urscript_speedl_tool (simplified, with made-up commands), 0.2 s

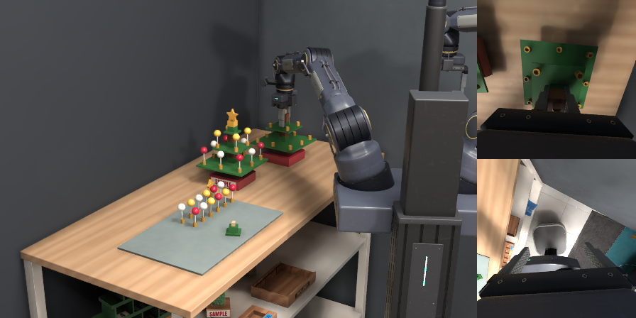R 663 603 2230, 0 100 0, 100 0 -8, 110. L 173 814 2557, 0 100 -1, 58 1 81, 26. Base. Camera 962, 0 35 94, 100 0 0

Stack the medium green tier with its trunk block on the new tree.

right: speedl(in_tool([0.000, 0.000, 0.000, 0.00, 0.00, 0.00]), a=5)
right: rq_move(0)
left: speedl(in_tool([0.001, -0.001, -0.003, 0.00, 0.00, 0.00]), a=5)
left: rq_move(152)
set_base([0.000, 0.000, 0.00])
